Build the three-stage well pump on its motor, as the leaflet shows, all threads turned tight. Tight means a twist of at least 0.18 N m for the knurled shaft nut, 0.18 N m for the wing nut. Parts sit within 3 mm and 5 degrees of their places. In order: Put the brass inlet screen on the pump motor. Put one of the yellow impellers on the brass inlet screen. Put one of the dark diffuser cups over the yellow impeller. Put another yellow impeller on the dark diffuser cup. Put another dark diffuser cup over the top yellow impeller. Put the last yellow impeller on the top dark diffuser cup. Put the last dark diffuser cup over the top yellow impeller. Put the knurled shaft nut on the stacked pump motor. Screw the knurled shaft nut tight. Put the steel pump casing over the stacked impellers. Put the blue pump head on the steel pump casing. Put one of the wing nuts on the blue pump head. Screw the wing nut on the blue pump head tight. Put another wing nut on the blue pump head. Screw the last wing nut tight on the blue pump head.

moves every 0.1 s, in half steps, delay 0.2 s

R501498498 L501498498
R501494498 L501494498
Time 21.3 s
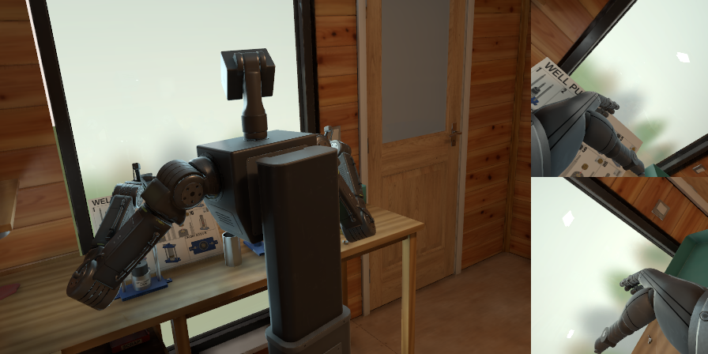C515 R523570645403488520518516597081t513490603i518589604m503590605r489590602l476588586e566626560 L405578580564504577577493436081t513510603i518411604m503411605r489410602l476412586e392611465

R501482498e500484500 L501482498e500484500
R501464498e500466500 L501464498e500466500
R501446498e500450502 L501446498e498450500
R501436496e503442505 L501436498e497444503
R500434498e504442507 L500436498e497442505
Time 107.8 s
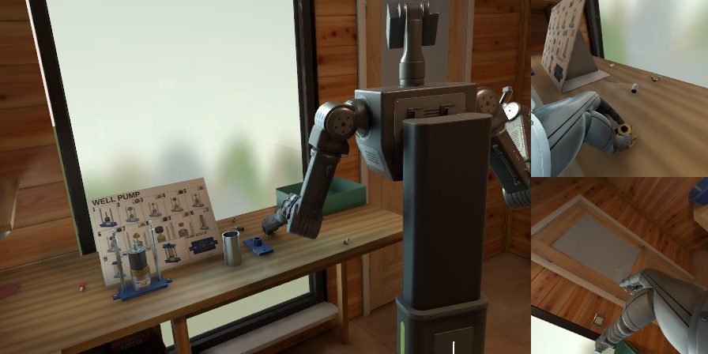C515 R687546639422488561560516579081t513490603i518589604m503590605r489590602l476588586e687602544 L494654635497578563600500504008t513476604i513446605m505463562r492466555l482467550e521608534

Lt500498500i500503499m499500500r501500500
Lt501494498i501507497m499500498r500500498l501500499
Lt501490497i502512496m499500497l501500498
Lm500500497r500500497
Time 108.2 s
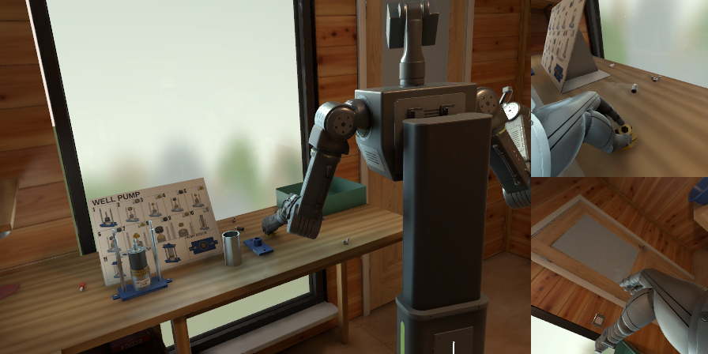C515 R687546639422488561560516579081t513490603i518589604m503590605r489590602l476588586e687602544 L494654635497578563600500504007t513475604i513448605m505463562r492466555l482467550e521608534

Lt501489497m500500497l500500498
L500494498m500500497r500500498l500500498
L500488498r500500498
L499470496m500500497r500500498l501500498
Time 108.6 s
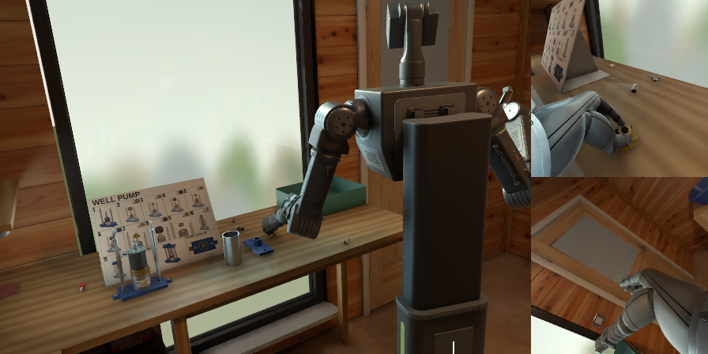C515 R687546639422488561560516579081t513490603i518589604m503590605r489590602l476588586e687602544 L494654635498578563600500504006t513475604i513449605m505463558r492466553l482467547e521608534

L497452495
L491424490m500500498r500500498l500500498e478494485
L483402479m500500498r500500498e468490479
L471388464e457484465
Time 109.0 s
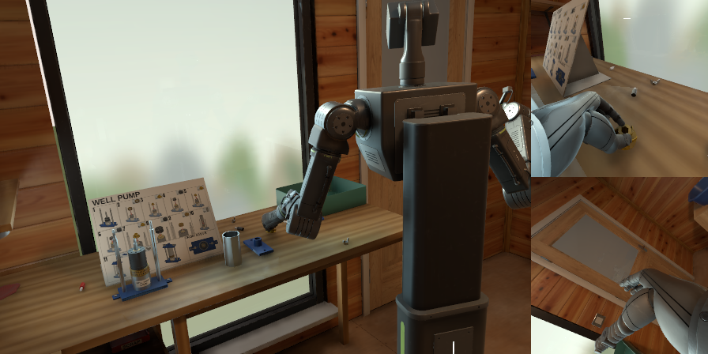C515 R687546639422488561560516579081t513490603i518589604m503590605r489590602l476588586e687602544 L494649635497578563600500504006t513475604i513449605m505463555r492467551l483467545e520608533

L459386448e450480454
L445392431m500499498r500499499l500499499e443472439
L435406417e440466428
L427420406e441458415
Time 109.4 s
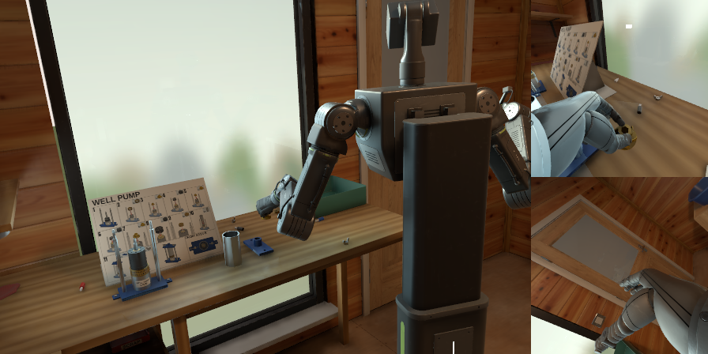C515 R687546639422488561559516579081t513490603i518589604m503590605r489590602l476588586e687602544 L488630627498578563600500504007t513475604i513449605m505463554r492467549l482467544e512605525

L421434399e445452406
L416444396r499499499l500499499e452446400
L414450395e462442398
L413458393e472438398
